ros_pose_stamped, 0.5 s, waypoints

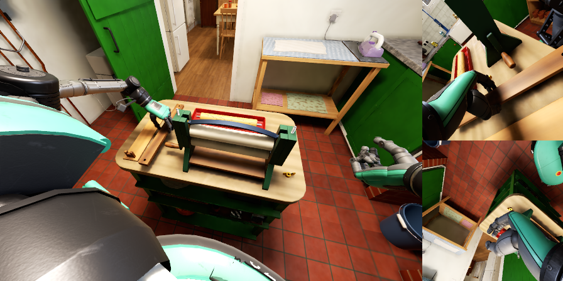R 472 -157 269, 95 28 -9, -8 -2 -100, 15, tips 15 31 125, 24 62 126, 7 61 125, -10 40 66, -22 39 59. L 408 509 48, 0 1 -100, -31 95 1, 34, tips 15 -22 124, 24 -71 125, 7 -72 125, -10 -40 59, -21 -39 54. Base. Head 32 47. Camera 81 42 561, 55 36 -75, 52 -85 -2
right_pose: {position: {x: 0.4716, y: -0.1569, z: 0.2687}, orientation: {x: -0.591, y: 0.441, z: -0.403, w: 0.542}}
right_gripper: {position: 0.0153}
right_thumb: {thumb_x: 0.0146, thumb_y: 0.0313, thumb_z: 0.1248}
right_index: {index_x: 0.0240, index_y: 0.0618, index_z: 0.1258}
right_middle: {middle_x: 0.0066, middle_y: 0.0614, middle_z: 0.1253}
right_ring: {ring_x: -0.0101, ring_y: 0.0403, ring_z: 0.0660}
right_little: {little_x: -0.0217, little_y: 0.0393, little_z: 0.0594}
left_pose: {position: {x: 0.4085, y: 0.5086, z: 0.0483}, orientation: {x: -0.155, y: 0.988, z: 0.006, w: 0.001}}
left_gripper: {position: 0.0339}
left_thumb: {thumb_x: 0.0152, thumb_y: -0.0225, thumb_z: 0.1242}
left_index: {index_x: 0.0236, index_y: -0.0711, index_z: 0.1254}
left_middle: {middle_x: 0.0070, middle_y: -0.0716, middle_z: 0.1250}
left_ring: {ring_x: -0.0095, ring_y: -0.0399, ring_z: 0.0592}
left_little: {little_x: -0.0211, little_y: -0.0394, little_z: 0.0537}
base: {forward: 0.0000, left: 0.0000, turn_left: 0.000}
head: {pan: 0.552, tilt: 0.826}

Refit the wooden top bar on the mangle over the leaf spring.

right_pose: {position: {x: 0.4715, y: -0.1570, z: 0.2686}, orientation: {x: -0.591, y: 0.441, z: -0.403, w: 0.542}}
right_gripper: {position: 0.0156}
right_thumb: {thumb_x: 0.0146, thumb_y: 0.0312, thumb_z: 0.1248}
right_index: {index_x: 0.0241, index_y: 0.0620, index_z: 0.1259}
right_middle: {middle_x: 0.0066, middle_y: 0.0616, middle_z: 0.1254}
right_ring: {ring_x: -0.0101, ring_y: 0.0403, ring_z: 0.0661}
right_little: {little_x: -0.0215, little_y: 0.0395, little_z: 0.0593}
left_pose: {position: {x: 0.4084, y: 0.5082, z: 0.0580}, orientation: {x: -0.154, y: 0.988, z: 0.005, w: 0.000}}
left_gripper: {position: 0.0193}
left_thumb: {thumb_x: 0.0184, thumb_y: -0.0562, thumb_z: 0.1121}
left_index: {index_x: 0.0215, index_y: -0.0524, index_z: 0.1203}
left_middle: {middle_x: 0.0061, middle_y: -0.0547, middle_z: 0.1190}
left_ring: {ring_x: -0.0105, ring_y: -0.0416, ring_z: 0.0566}
left_little: {little_x: -0.0217, little_y: -0.0420, little_z: 0.0508}
base: {forward: -0.0001, left: 0.0000, turn_left: 0.000}
